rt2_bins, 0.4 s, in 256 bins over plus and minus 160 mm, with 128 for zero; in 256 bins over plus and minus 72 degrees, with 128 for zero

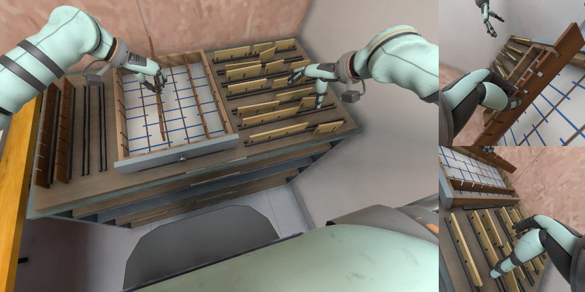R 402 -347 191, 0 0 -100, 91 42 0, 81, tips 13 -10 103, 18 89 104, 3 90 105. L 543 32 165, 6 -5 -100, 9 100 -4, 0, tips 14 -34 104, 18 -46 106, 5 -46 105. Base. Camera 124 -21 587, 42 -15 -89, -27 -96 3

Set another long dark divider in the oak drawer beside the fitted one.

0 128 128 128 128 128 128 0 128 128 128 128 128 128 128 128 128 129 89 115 128 128 128 255 128 128 128 128 128 128 128 128 128 128 128 128
